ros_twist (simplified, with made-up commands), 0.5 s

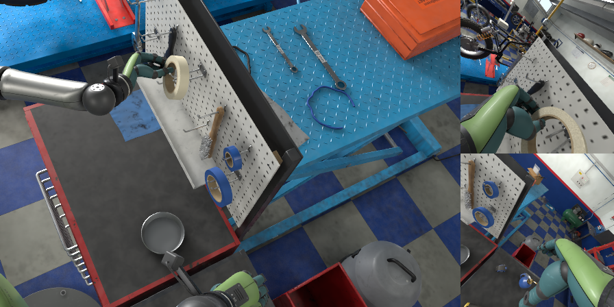R 427 -384 544, 0 0 -100, 98 -21 0, 96, tips 15 -12 123, 21 106 124, 4 106 125, -13 107 122, -28 104 102. L 736 135 486, 85 -46 -24, -44 -89 14, 10, tips 15 -33 124, 16 -58 126, 3 -58 124, -12 -51 121, -27 -54 109. Camera 225 -374 1401, 44 21 -88, 69 -70 18

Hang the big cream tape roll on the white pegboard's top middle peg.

right_twist: {linear: {x: 0.000, y: 0.000, z: 0.000}, angular: {x: 0.00, y: 0.00, z: 0.00}}
right_gripper: {position: 0.096}
right_thumb: {thumb_x: 0.000, thumb_y: 0.000, thumb_z: 0.000}
right_index: {index_x: 0.000, index_y: 0.000, index_z: 0.000}
right_middle: {middle_x: 0.000, middle_y: 0.000, middle_z: 0.000}
right_ring: {ring_x: 0.000, ring_y: 0.000, ring_z: 0.000}
right_little: {little_x: 0.000, little_y: 0.000, little_z: 0.000}
left_twist: {linear: {x: 0.022, y: -0.011, z: -0.056}, angular: {x: -0.13, y: -0.29, z: 0.19}}
left_gripper: {position: 0.000}
left_thumb: {thumb_x: -0.002, thumb_y: 0.001, thumb_z: 0.001}
left_index: {index_x: -0.001, index_y: 0.003, index_z: -0.002}
left_middle: {middle_x: 0.000, middle_y: 0.000, middle_z: 0.000}
left_ring: {ring_x: 0.000, ring_y: 0.000, ring_z: 0.000}
left_little: {little_x: 0.000, little_y: 0.000, little_z: 0.000}
